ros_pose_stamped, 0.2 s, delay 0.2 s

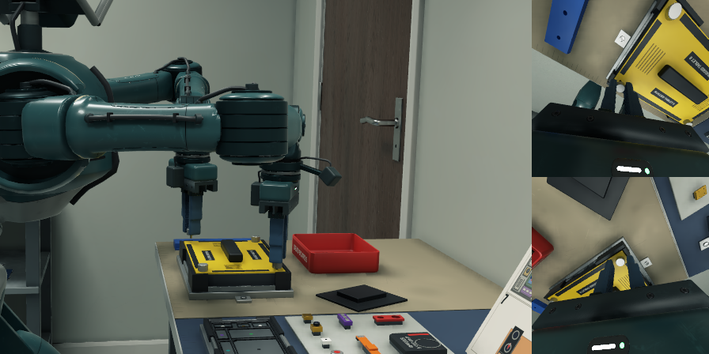R 421 -93 68, -1 -1 -100, -36 -93 1, 23. L 300 107 70, 0 1 -100, 35 -94 -1, 15. Base. Camera 160 -1318 371, 19 97 -14, 98 -19 3
right_pose: {position: {x: 0.4206, y: -0.0934, z: 0.0681}, orientation: {x: 0.983, y: -0.183, z: -0.002, w: 0.004}}
right_gripper: {position: 0.0234}
left_pose: {position: {x: 0.3004, y: 0.1067, z: 0.0702}, orientation: {x: -0.984, y: -0.180, z: -0.003, w: 0.004}}
left_gripper: {position: 0.0145}
base: {forward: 0.0000, left: 0.0000, turn_left: 0.000}

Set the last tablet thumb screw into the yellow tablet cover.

right_pose: {position: {x: 0.4205, y: -0.0935, z: 0.0596}, orientation: {x: 0.983, y: -0.183, z: -0.002, w: 0.003}}
left_pose: {position: {x: 0.3002, y: 0.1069, z: 0.0607}, orientation: {x: -0.984, y: -0.180, z: -0.003, w: 0.004}}
left_gripper: {position: 0.0085}
